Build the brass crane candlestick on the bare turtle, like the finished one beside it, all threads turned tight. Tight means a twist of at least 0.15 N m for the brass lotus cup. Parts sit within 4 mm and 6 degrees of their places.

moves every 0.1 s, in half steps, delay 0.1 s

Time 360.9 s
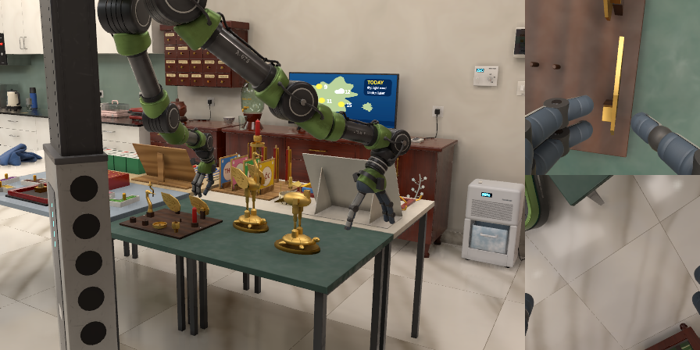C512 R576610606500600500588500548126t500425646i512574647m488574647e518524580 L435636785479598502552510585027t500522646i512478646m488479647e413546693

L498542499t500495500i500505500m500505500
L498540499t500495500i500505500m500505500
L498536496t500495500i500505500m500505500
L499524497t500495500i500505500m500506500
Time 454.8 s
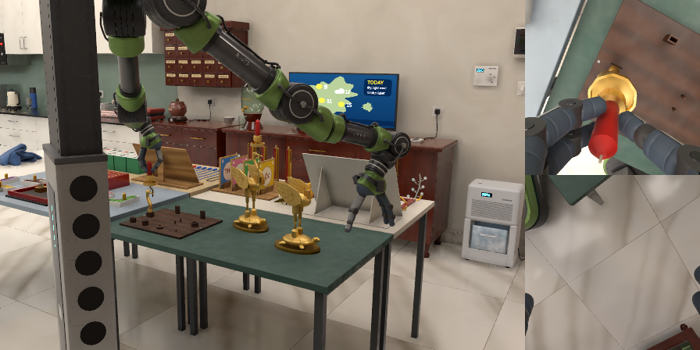C512 R576612606500600500588500548126t500425646i512574647m488574647e518525580 L382610786493600501598507481012t500513646i512485646m488485647e385540705

L498508499499500497500t500504500i500496500m500496500
L497518498t500514500i500487500m500488500
L497526498499500494500t500515500i500487500m500487500
L497528498499500494500m500490500
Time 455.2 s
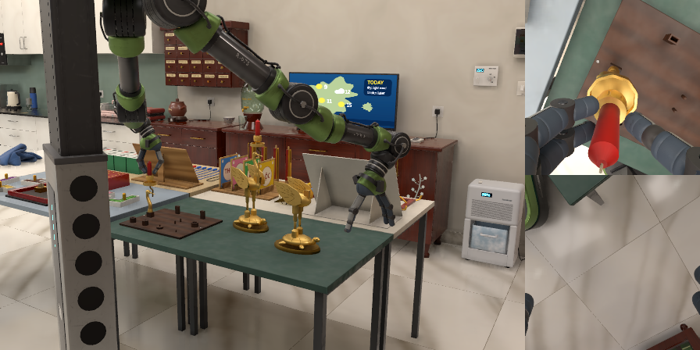C512 R576612606500600500588500548126t500425646i512574647m488574647e518525580 L381613786495600500598505481036t500527646i512474647m488474647e385539706

L497526498500500493500
L497522498
L497514498
hold
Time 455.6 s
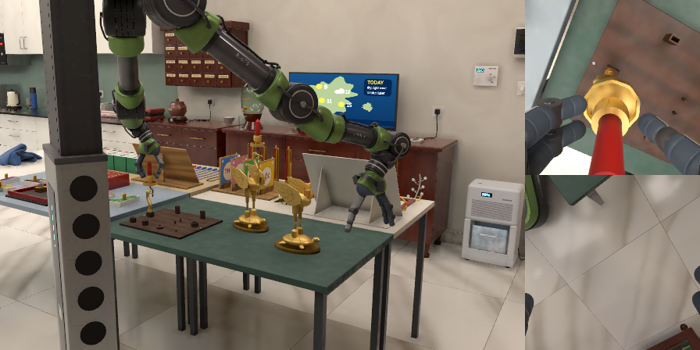C512 R576612606500600500588500548126t500425646i512574647m488574647e518525580 L381617786498600500598502481042t500530646i512471647m488471647e383537708

hold
L499498497
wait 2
L499498497501502498500t500494500i500505500m500505500
hold
Lt500494500i500505500m500506500
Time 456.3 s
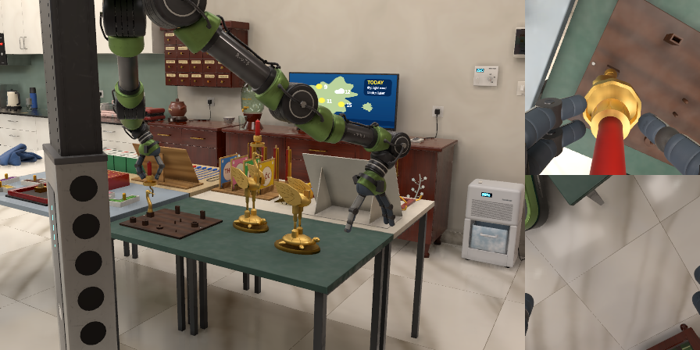C512 R576612606500600500588500548126t500425646i512574647m488574647e518525580 L381617786498600500598502481035t500526646i512474647m488474647e383537708

L499498497500502500500t500494500i500505500m500506500
Lt500494500i500505500m500505500
Lt500494500i500505500m500506500
Lt500499500i500505500m500506500
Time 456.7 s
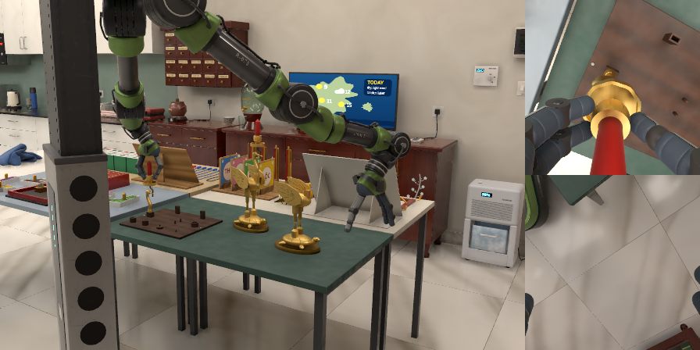C512 R576612606500600500588500548126t500425646i512574647m488574647e518525580 L381617786498600500598502480025t500520646i512479647m488479647e383537708

Li500505500m500501499
Lt500492497i500503499m500505498
Lt500482493i500509497m500511496
Lt500475489i500515494m500517494
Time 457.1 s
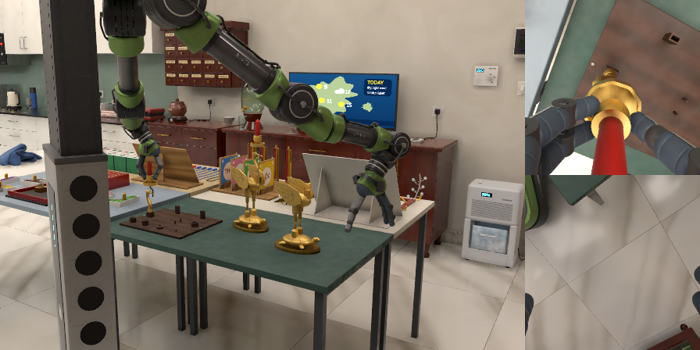C512 R576612606500600500588500548126t500425646i512574647m488574647e518525580 L381618786498600500598502480022t500520646i512481647m488481647e383537708

Lt500478490
Li500517493m500518493
hold
hold
hold
L499494497
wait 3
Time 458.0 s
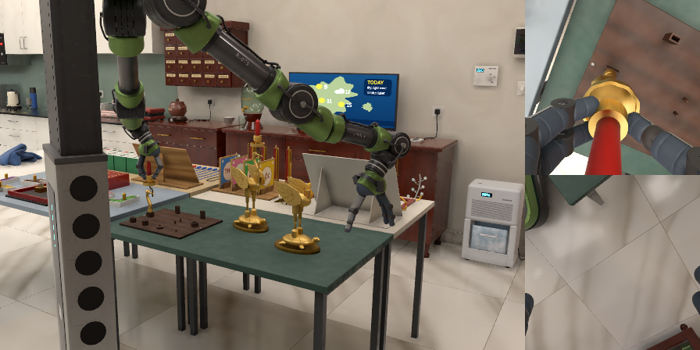C512 R576612607500600500588500548126t500425646i512574647m488574647e518525580 L381618786498600500598502480020t500517645i512481646m488481647e383537708

L499478497
L501458496
L507436493
L519424486t500477489i500518492m500520492
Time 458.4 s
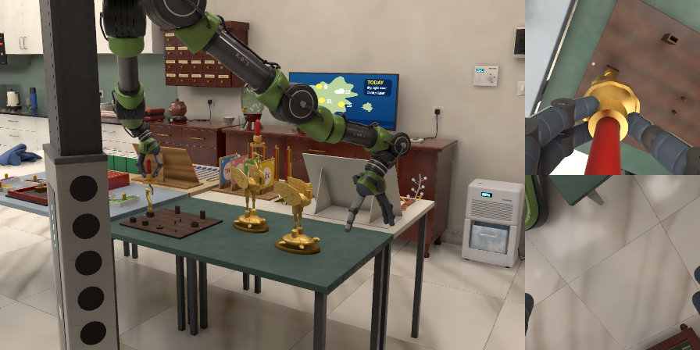C512 R576612607500600500588500548126t500425646i512574647m488574647e518525580 L381613786498600500598502480020t500517645i512481646m488481647e384539706

L547418474500498500500t500476489i500519492m500521492
L578422461502496501500
L602432451502496501500
L613442444502496501500
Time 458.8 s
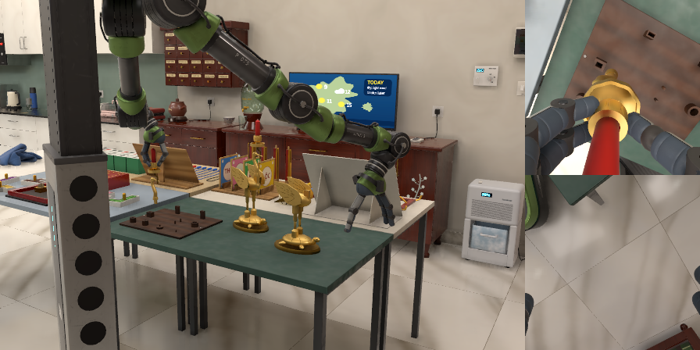C512 R576612606500600500588500548126t500425646i512574647m488574647e518525580 L394600780498600501598503482020t500517645i512481646m488481647e389546698

L618450441
L619454436500496500500
L619456436
L619458433
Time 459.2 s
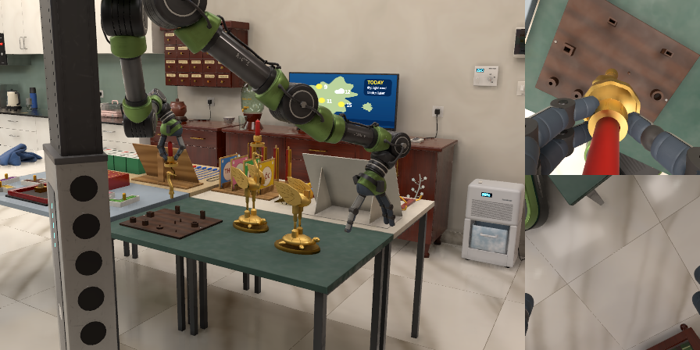C512 R576612606500600500588500548126t500425646i512574647m488574647e518525580 L414592770497600502599503484020t500517645i512481646m488481647e397552688

L619458433
L619460433
L619460433
L619460433
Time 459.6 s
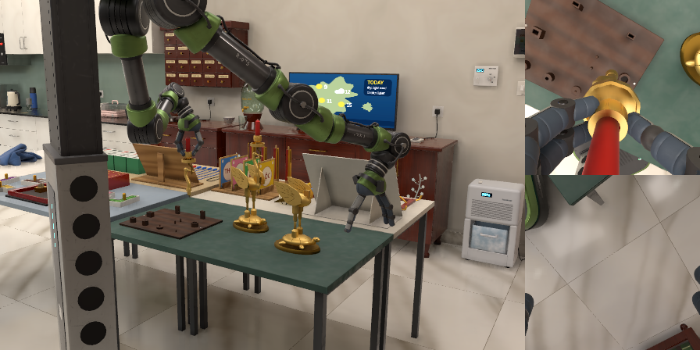C512 R576612606500600500588500548126t500425646i512574647m488574647e518526580 L431587760497600501599503484020t500517645i512481646m488481647e403555680

L617460432
L618460431498500499500
L616460429
L618458431
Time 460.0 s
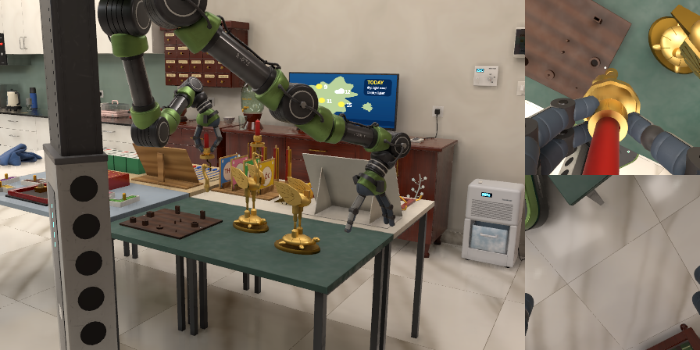C512 R576612606500600500588500548126t500425646i512574647m488574647e518526580 L451581749497600501599503484020t500517645i512481646m488481647e408557675

L617458432
L615460431
L615460431498500499500
L616460429
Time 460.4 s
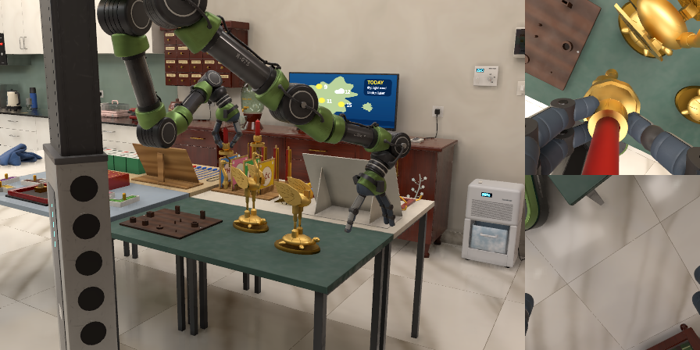C512 R576612606500600500588500548126t500425646i512574647m488574647e518526580 L470575738497600501599503484020t500517645i512481646m488481647e414556673

L616460429
L616460429
L616460429
L616460429
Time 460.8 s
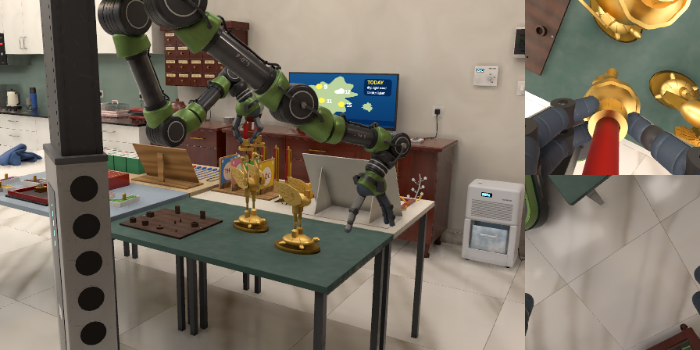C512 R576612606500600500588500548126t500425646i512574647m488574647e518526580 L490569726497600500599503484020t500517645i512481646m488481647e423554673

L616462429
L615462428
L615464428499500497500
L615466428
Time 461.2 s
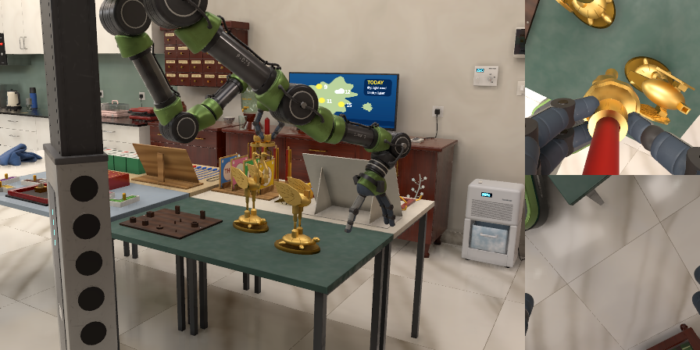C512 R576612606500600500588500548126t500425646i512574647m488574647e518526580 L509563714497600500599503484020t500517645i512481646m488481647e433551672

L615470428
L616474429t500477489i500520491
L614486430
L607498433
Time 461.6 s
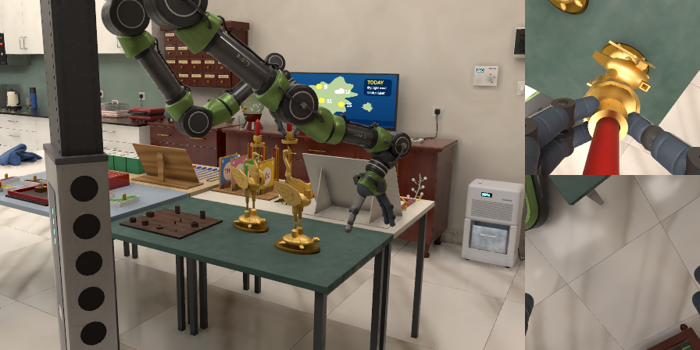C512 R576612606500600500588500548126t500425646i512574647m488574647e518526580 L531559701497600500599503484020t500517645i512481646m488481647e445545671

L582514447
L554522464
L524520483
L507510493
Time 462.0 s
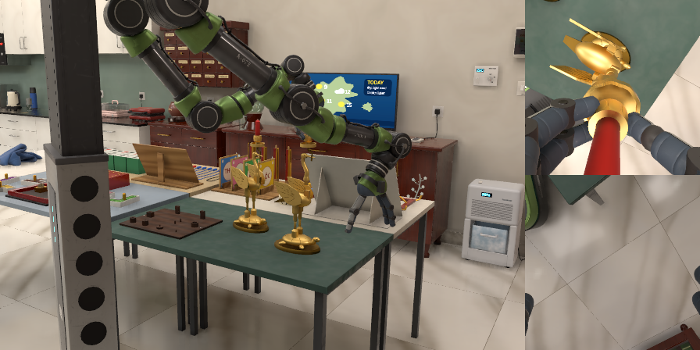C512 R576613606500600500588500548126t500425646i512574647m488574647e518526580 L540563695497600500599503484020t500517645i512481646m488481647e451542668

hold
L496498499499500497500
hold
hold
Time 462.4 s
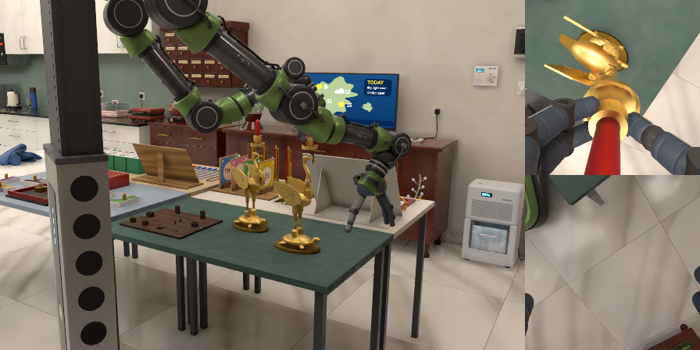C512 R576612606500600500588500548126t500425646i512574647m488574647e518526580 L540563695498600500599501484020t500517645i512481646m488481647e450543668

hold
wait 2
L496498502
hold
hold
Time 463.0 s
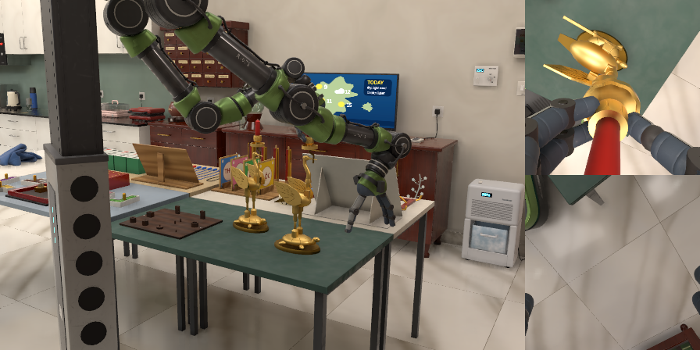C512 R576612606500600500588500548126t500425646i512574647m488574647e518526580 L540563695499600500599501484020t500517645i512481646m488481647e450543668

L496496499
hold
hold
hold
L498498499501496503500
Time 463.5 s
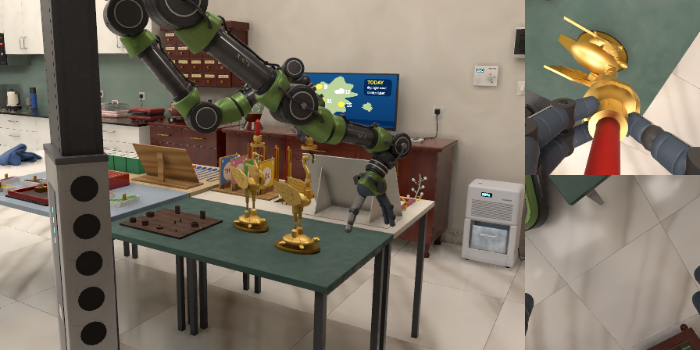C512 R576612606500600500588500548126t500425646i512574647m488574647e518526580 L540564695499600500599501484020t500517645i512481646m488481647e450543668

L501502498499492504500
L503506499499490504500t500478490m500521491
L501506498
L500506500
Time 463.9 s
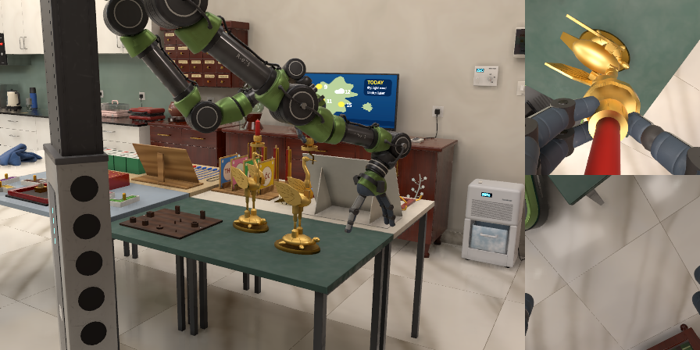C512 R576613606500600500588500548126t500425646i512574647m488574647e518526580 L541565695496600499599504488020t500517645i512481646m488481646e451543668

L498504499
L497506498
L497508498
L497510498
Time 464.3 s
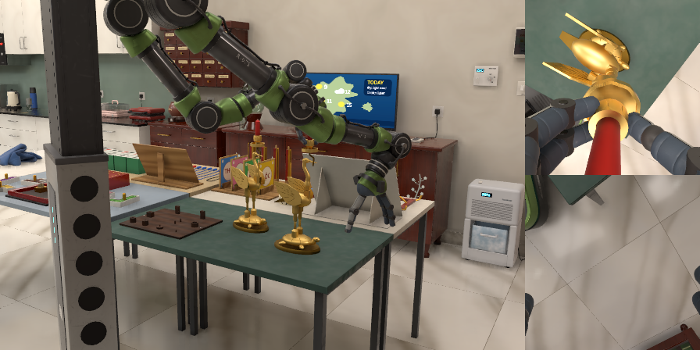C512 R576612606500600500588500548126t500425646i512574647m488574647e518526580 L541567695496600499599504489020t500517645i512481646m488481646e450543667

L497510501
L497512501
L497512501
L497512498
